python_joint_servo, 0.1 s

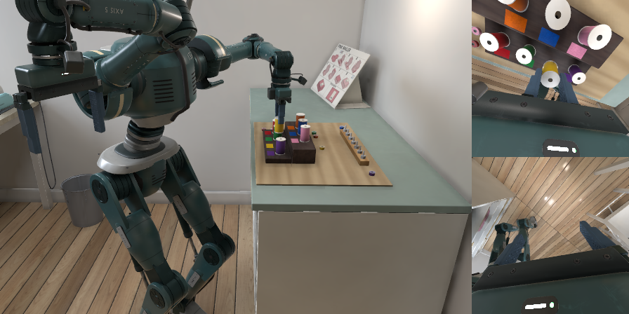R joints 122 -11 85 94 57 98 92, 340 -486 338, 0 0 -100, 0 -100 0, 110. L joints 73 97 -72 138 -88 89 -95, 272 357 128, 0 0 -100, 70 -71 0, 33. Torso joints 374. Base. Camera 934 -822 568, -54 74 -40, 81 59 0
right.servo_j([2.129, -0.186, 1.475, 1.646, 1.002, 1.710, 1.613])
right.gripper.move(0.110)
left.servo_j([1.271, 1.694, -1.255, 2.405, -1.531, 1.559, -1.651])
left.gripper.move(0.033)
torso.move(0.374)
base.move(0.000, 0.000, 0.000)

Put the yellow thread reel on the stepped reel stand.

left.servo_j([1.258, 1.666, -1.265, 2.402, -1.553, 1.545, -1.628])
left.gripper.move(0.027)
